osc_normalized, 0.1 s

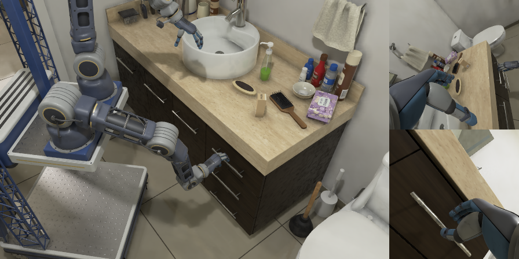R 749 100 90, 54 54 -64, 45 46 77, 30, tips 13 18 104, 18 60 105, 3 61 105, -10 61 102. L 566 292 575, 0 0 -100, -100 0 0, 81, tips 13 10 103, 18 -89 104, 3 -89 105, -11 -90 102. Camera 774 -931 1325, -10 70 -71, 99 15 0

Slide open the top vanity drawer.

[0.035, 0.032, -0.039, 0.000, 0.000, 0.000, 0.48, 0.000, 0.000, 0.000, 0.000, 0.000, 0.000, 0.000, 0.000, 0.000, 0.000, 0.000, 0.000, 0.000, 0.000, 0.000, 0.000, 0.000, 0.000, -1.00, 0.000, 0.000, 0.000, 0.000, 0.000, 0.000, 0.000, 0.000, 0.000, 0.000, 0.000, 0.000]
